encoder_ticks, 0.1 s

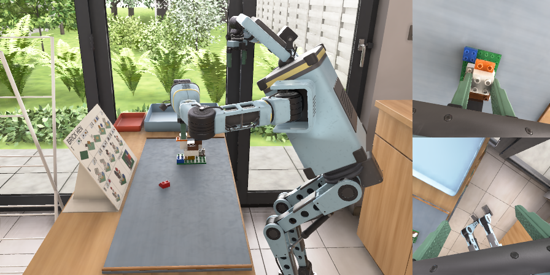R joints 153 55 -87 99 -67 115 -109, 458 -320 1110, 0 0 -100, -38 -93 0, 110. L joints 115 47 -76 105 88 -100 84, 513 237 889, 0 0 -100, 45 -89 0, 31. Torso joints 336. Base. Camera -136 1547 1446, 36 -86 -36, -92 -38 0
3785,2678,1060,3171,1290,3355,810,110,3352,2581,1187,3239,3044,910,3001,31,336,0,0,2048

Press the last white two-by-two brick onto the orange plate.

3785,2678,1060,3171,1291,3355,810,110,3352,2580,1189,3234,3050,908,2998,46,336,0,0,2048
